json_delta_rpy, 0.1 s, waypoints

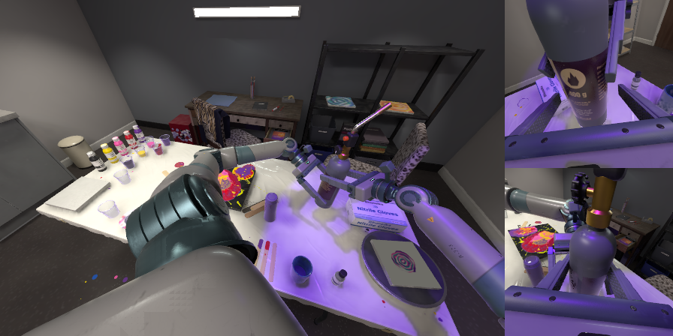R 600 353 282, 0 92 -39, 100 0 0, 73. L 602 329 196, 28 -84 -47, -95 -32 0, 128. Camera 98 78 737, 36 66 -66, 88 -48 0

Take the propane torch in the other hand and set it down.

{"right": {"position": {"x": -0.6, "y": 0.2, "z": -1.3}, "rotation": {"roll": -0.3, "pitch": -0.1, "yaw": 0.1}, "grip": 0.49}, "left": {"position": {"x": -19.4, "y": 54.9, "z": 25.3}, "rotation": {"roll": 0.2, "pitch": 0.1, "yaw": 0.9}}}
